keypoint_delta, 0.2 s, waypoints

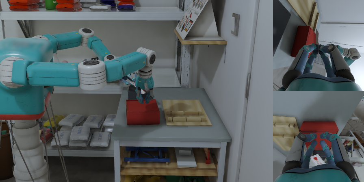R 35 478 1329, -1 97 24, -75 -17 64, 16, tips 0 -15 123, 14 0 123, 0 14 123, -14 0 123. L -4 464 1565, 66 33 -67, 65 -69 31, 0, tips 0 6 122, 6 0 122, 0 -6 122, -6 0 122. Base. Camera 608, 0 31 95, 100 0 0

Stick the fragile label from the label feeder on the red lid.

R500500500504501497497500503t500499500i500500500m500500500r500500500 L541489471447519462443518472t500484490i474499480m500525481r524499482 B500500500
